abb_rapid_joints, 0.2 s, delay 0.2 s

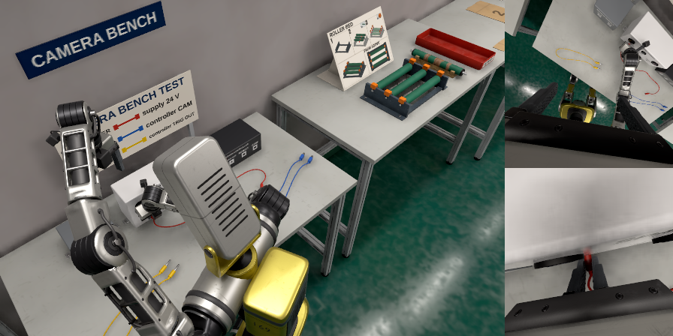R joints 33 15 -22 87 8 -94 41, 557 -232 49, 38 -17 -91, -40 -92 0, 13. L joints 144 -3 -109 43 -37 115 -130, 402 0 545, 0 0 -100, 0 -100 0, 110. Torso joints 427. Base. Camera -248 434 1281, 32 -61 -72, -90 -43 -4
T_ROB_R: MoveAbsJ [32.5,14.8,-22.0,87.1,8.1,-94.2,41.5], vmax, fine, tool0;
T_ROB_R: g_MoveTo 12.5;
T_ROB_L: MoveAbsJ [143.8,-3.4,-108.8,43.1,-37.0,115.2,-130.3], vmax, fine, tool0;
T_ROB_L: g_MoveTo 110.0;
Set_torso [427.1];
Set_base [0.0,0.0,0.0];

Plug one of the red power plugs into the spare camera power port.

T_ROB_R: MoveAbsJ [33.5,14.7,-21.9,84.8,8.0,-92.4,40.9], vmax, fine, tool0;
T_ROB_R: g_MoveTo 0.4;
T_ROB_L: MoveAbsJ [143.4,-3.9,-109.0,42.0,-37.1,115.5,-130.8], vmax, fine, tool0;
Set_base [0.1,0.0,0.0];
